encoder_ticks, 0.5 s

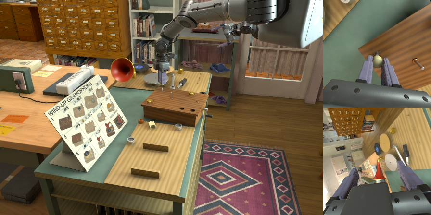R joints 1 54 -33 132 18 -59 131, 505 -258 345, 88 -2 -47, -47 -7 -88, 94. L joints 81 -4 -136 35 -53 28 -147, 620 106 148, 0 0 -100, -94 35 0, 23. Torso joints 654. Base. Camera -389 1195 798, 60 -64 -49, -73 -68 -1
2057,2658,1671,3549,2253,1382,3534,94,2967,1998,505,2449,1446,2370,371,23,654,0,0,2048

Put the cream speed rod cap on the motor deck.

2056,2658,1671,3549,2254,1382,3534,94,2908,1957,445,2348,1482,2421,374,0,654,0,0,2048
